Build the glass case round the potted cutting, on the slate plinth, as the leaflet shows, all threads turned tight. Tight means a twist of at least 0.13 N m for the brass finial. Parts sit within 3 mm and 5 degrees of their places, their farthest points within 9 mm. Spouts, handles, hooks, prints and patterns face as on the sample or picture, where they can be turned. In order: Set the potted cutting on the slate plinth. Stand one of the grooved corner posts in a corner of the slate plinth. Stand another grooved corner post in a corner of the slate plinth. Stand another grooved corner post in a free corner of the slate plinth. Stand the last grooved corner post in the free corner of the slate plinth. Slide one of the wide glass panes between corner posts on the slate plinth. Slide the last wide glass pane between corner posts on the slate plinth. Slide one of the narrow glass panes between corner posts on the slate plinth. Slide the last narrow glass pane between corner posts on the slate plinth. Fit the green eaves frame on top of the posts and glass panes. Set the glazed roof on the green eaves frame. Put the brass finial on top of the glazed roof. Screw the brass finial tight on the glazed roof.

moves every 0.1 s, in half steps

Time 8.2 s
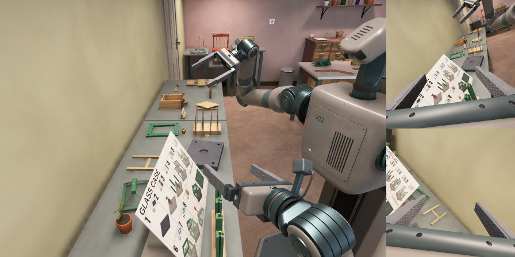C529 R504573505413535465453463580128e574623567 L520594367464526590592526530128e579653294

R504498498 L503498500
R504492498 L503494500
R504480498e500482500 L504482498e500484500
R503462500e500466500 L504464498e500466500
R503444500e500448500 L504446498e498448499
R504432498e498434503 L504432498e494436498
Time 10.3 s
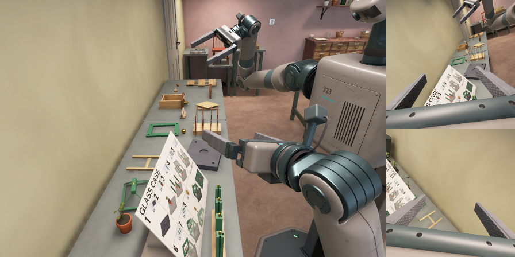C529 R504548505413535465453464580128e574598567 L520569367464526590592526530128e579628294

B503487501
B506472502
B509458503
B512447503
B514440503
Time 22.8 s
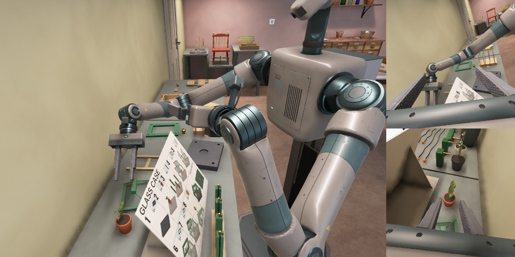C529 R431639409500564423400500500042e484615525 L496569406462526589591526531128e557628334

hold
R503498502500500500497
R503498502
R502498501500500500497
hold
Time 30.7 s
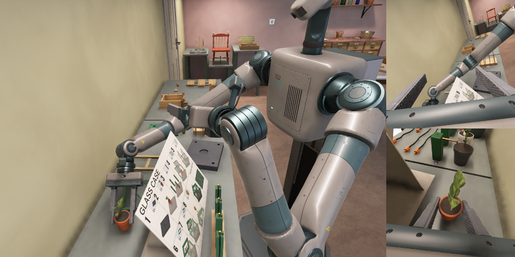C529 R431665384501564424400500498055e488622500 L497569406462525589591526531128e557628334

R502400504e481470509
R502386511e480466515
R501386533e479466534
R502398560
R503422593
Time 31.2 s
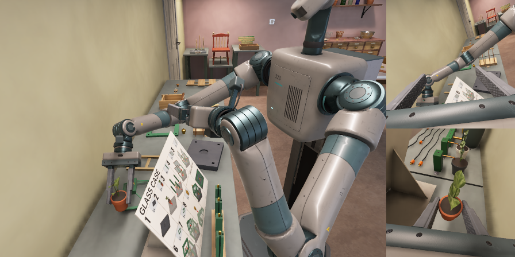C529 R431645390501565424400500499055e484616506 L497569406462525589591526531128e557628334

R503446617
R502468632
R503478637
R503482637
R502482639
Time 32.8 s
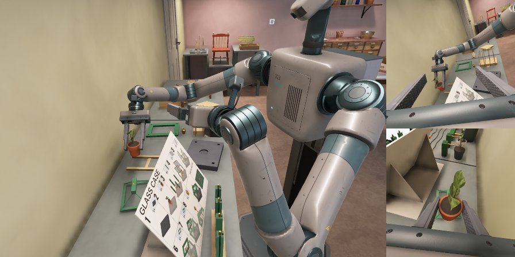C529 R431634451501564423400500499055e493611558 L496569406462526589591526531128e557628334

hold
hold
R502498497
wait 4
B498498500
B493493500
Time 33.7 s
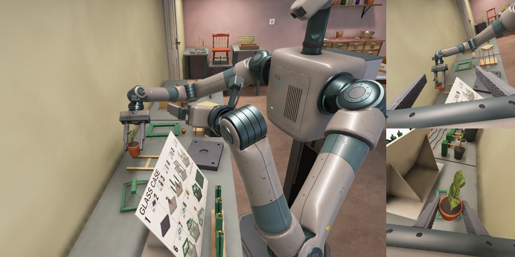C529 R431635451501564423400500499055e493611558 L496569406462526589591526531128e557628335

B484486499
B476478499
B468470498
B461464498
B455459498
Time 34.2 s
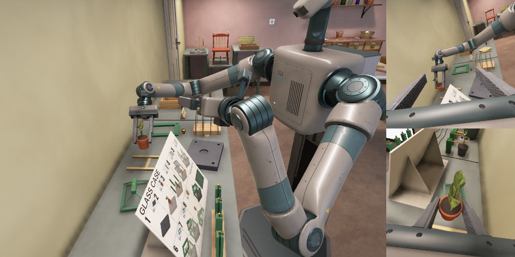C529 R440634467501564423400500499055e502611574 L505569422462525589591526531128e565628350

B451456498
B449453498
B448452498
B449452498
B450454498
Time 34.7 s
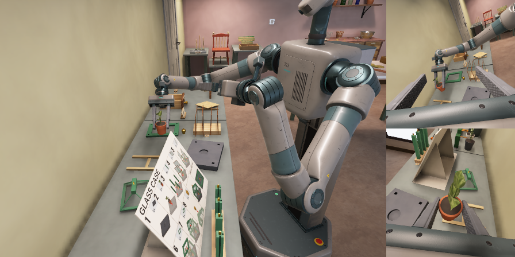C529 R457634500500564423400500500055e519611605 L521569454463526589592526530128e581628381

B453457498
B458461498
B464467498
B471473498
B478480499
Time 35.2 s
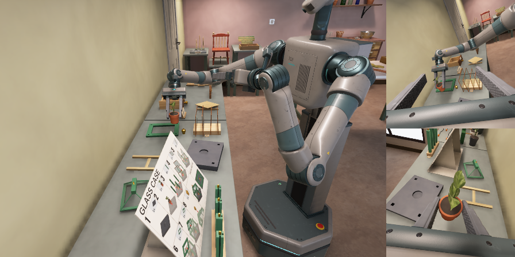C529 R470634526500564423400500501055e534611630 L535569480464526589592526530128e593628406

B487488500
R502498497
hold
hold
hold
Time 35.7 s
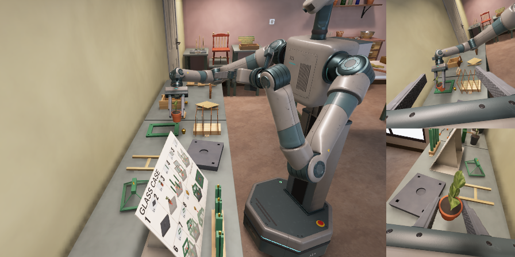C529 R472635528500564423400500500055e536611634 L536569482464526590592526530128e596628410

hold
hold
hold
hold
hold
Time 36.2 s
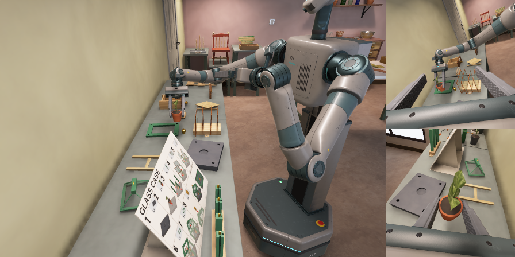C529 R472635529500564423400500501055e536611634 L537569483464526590592526530128e595628410

hold
hold
R503476500
R503452500
R506414502
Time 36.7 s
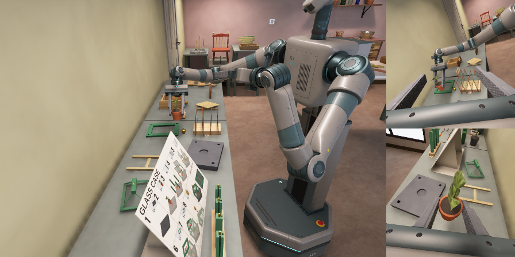C529 R472631529500564423400500500055e535610634 L536569483464526590592526530128e595628410

R510388503500502500500
R520366502500506500500
R533360499500510500500
R551362487500518500500
R564372472500526500500
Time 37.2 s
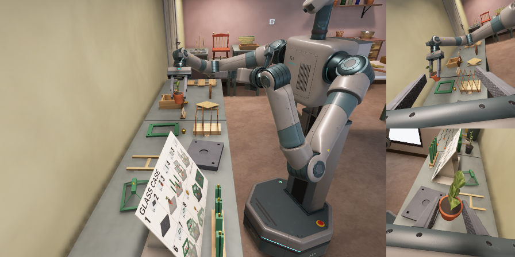C529 R476608529496564424400500506055e532599637 L537569483464526590592526530128e595628410

R576392451500534500500
R582412428500538500500
R585442408500540500500
R581470393498540499500
R574510388498534499500
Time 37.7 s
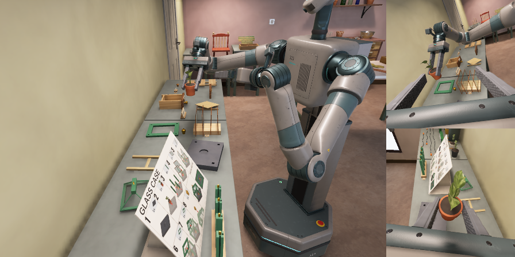C529 R493591513474565429406500534055e527592633 L537569483464526590592526530128e595628410

R567542391497528500500
R557578406
R547604423498508499500
R536624445498500499500
R529636462498494499500
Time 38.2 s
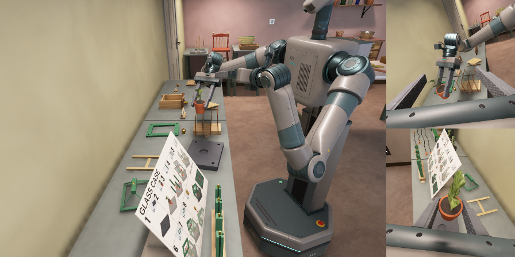C529 R503610495467565431410500543055e525603617 L537569483464526590592526530128e595628410

R523642477500490500500
R519644487500486500500
R515644496500484500500
R510644503500484500500
R509642509500486500500e547552533
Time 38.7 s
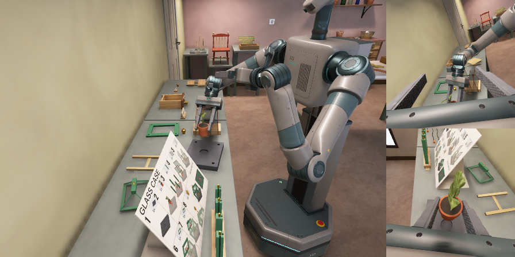C529 R506640493475565428406500534055e535620621 L537569483464526590592526530128e595628410

R507636510500486500500e544544528
R506614509e534534521
R504586508499492502500
R504550505
R502524504
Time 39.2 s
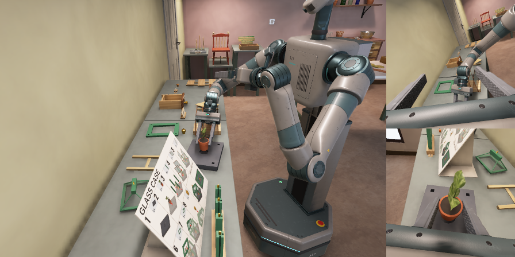C529 R507659494479564426404500528055e542627626 L537569483464526590592526530128e595628410

hold
hold
hold
R503506500500502500500
R501516498500504500500
R503524500
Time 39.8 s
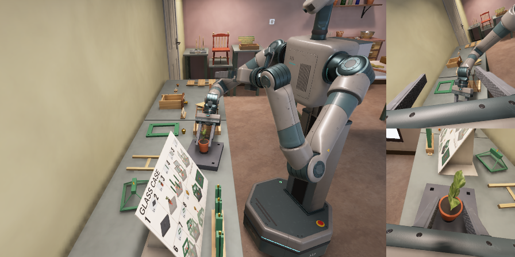C529 R507661494478564427404500528055e543628625 L537569483464526590592526530128e595628410

R502522501
R502520501
R502516501
R503512500
hold
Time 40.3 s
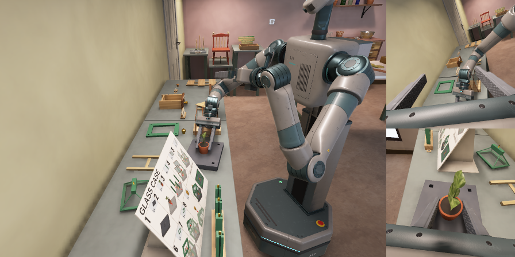C529 R507666494478564427404500529055e544631625 L537569483464526590592526530128e595628410

hold
R502498501
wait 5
R502500501
hold
hold
R502500501500500500521
hold
hold
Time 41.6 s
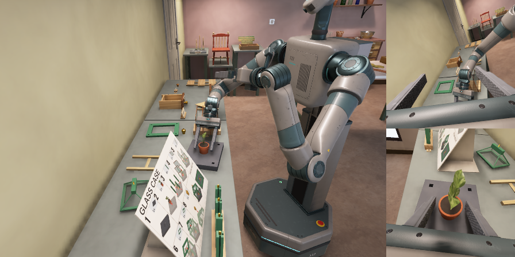C529 R506666494478564427404500529076e544631625 L537569483464526590592526530128e595628410

hold
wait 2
R502478501 L505484493497496498500
R502454501 L506466485493492493500
R500420500 L508438471488486486500
R501396496500498500500e461456492 L512418459484480481500
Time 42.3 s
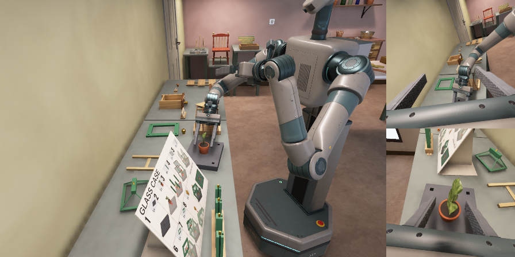C529 R506659494478564427404500529076e543629625 L537563480461531587591523533128e593622406

R499378477499494502500e449446476 L513400450482476477500
R499374453499488502500 L516392446478472475500
R501384422497484500500 L516386443478470472500
R500398400497480500500 L517384441478470472500e493310441
R504418380497480500500 L519384442481470472500e513306443
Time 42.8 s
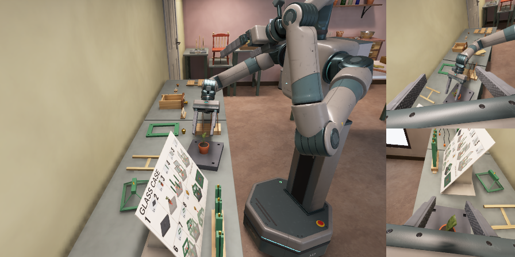C529 R506636482484563424402500520076e532619615 L540541469453551572587512548128e588588393

R505432369497480500500 L522386442482472470500
R509446362496484502500 L520390443484472471500e555308450
R512454359496486502470 L520396448485474472500e561324462
R514464358496488502500 L517414456489476477500e565350470
R517468358497490500500 L516434467493482483500e549392486
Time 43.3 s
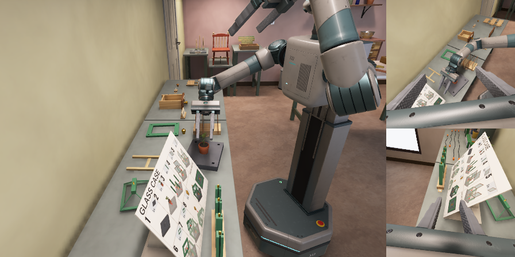C529 R508626453493562422400500509046e524613588 L543521458453568557578502562128e597550384

R518474356497494500500 L508460481e532436493
R518478356497496500500
R521486356
R523490357496498502500
R526496359
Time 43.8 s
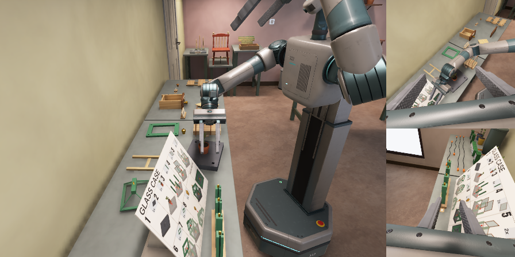C529 R511623426496561421400500506046e525608560 L543518456454570555576500565128e601542383

R525498361496502502500
R525508364
R524514372
R520522396497502500500
R514524424 L502498504
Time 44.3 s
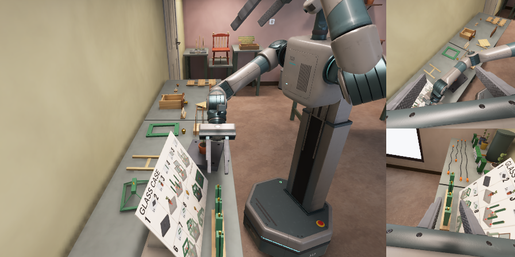C529 R517625397495560420400500506046e534603534 L544518456453569555576500565128e601542383

R507520459
hold
hold
hold
hold
hold
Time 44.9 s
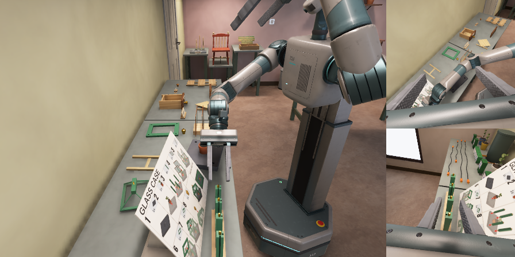C529 R517628393495559420400500506046e537603530 L544518456453570555576500565128e601542383

hold
hold
L503496507
R501496506
hold
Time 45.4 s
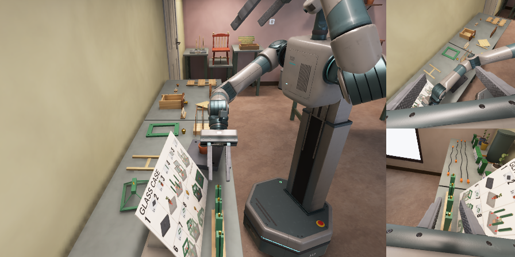C529 R517628393495559420400500506046e537603530 L544517456453569555576500565128e601542383

hold
hold
R503514502499500502500
R502532501
R500556503
R499568502
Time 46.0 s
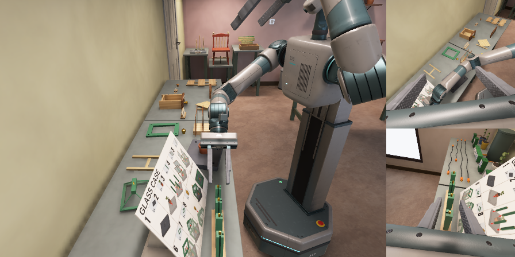C529 R517632393494559419400499506046e538606530 L544517456453569555576500565128e601542383

R500568503
R502560504
R502546504
R502536504 L504498505
R502520504
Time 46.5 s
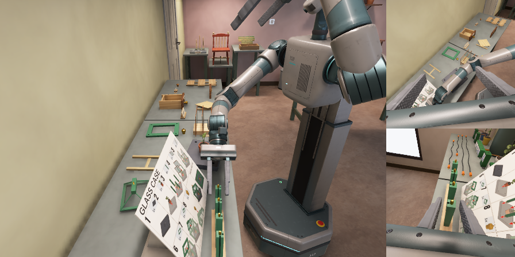C529 R517644393494559419400499506046e540611530 L544517456453570555576500565128e601542383

R502510504
hold
R500498503498500499460
R500498503498500499460
R500496503498500499460
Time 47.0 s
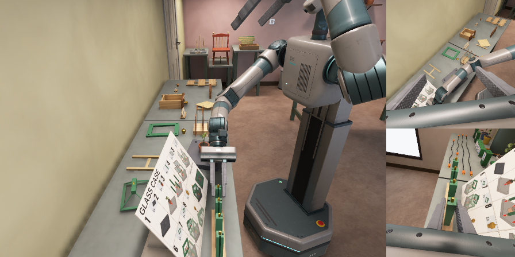C529 R517646393495558419400500506019e541612530 L544517456453569555576500565128e601542383

hold
hold
hold
R503478502
R504456505
R505426513
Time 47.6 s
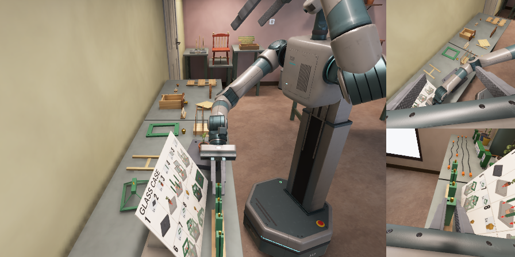C529 R517642393495558419400500507019e540611531 L544517456453569555576500565128e601542383

R505408528
R505396555500502500500
R504396584500504500500
R497406608500506500500
R488418624500506500500
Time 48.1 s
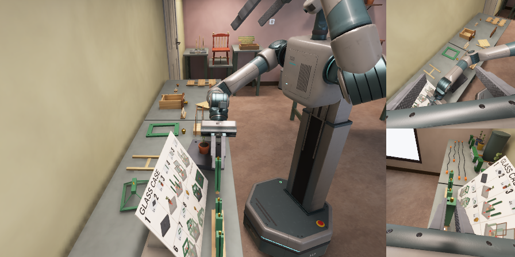C529 R517625404493558419400500509019e532606541 L544517456453569555576500565128e601542383

R475434632500508500500
R465446637500510500500
R456458638500510500500
R449470641500512500500
R447480641500512500500
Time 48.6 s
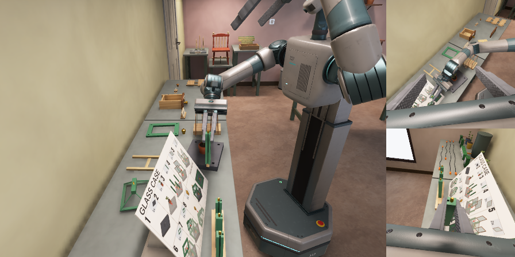C529 R508613434486558420401499517019e523606564 L544517456453569555576500565128e601542383

R444492642501512498500
R444500642500510500500
R444508642500510500500
R449516641500510500500
R456524642500510500500
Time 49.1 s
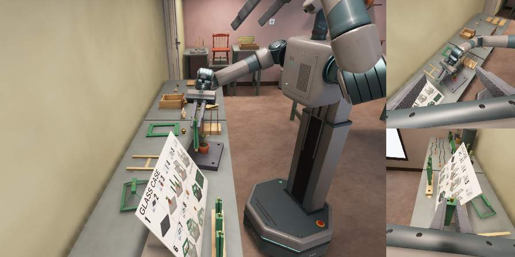C529 R497615462480558421403499524019e522608590 L544517456453569555576500565128e601542383

R463530643
R472536644500506500500
R481542641
R491548641
R499552639
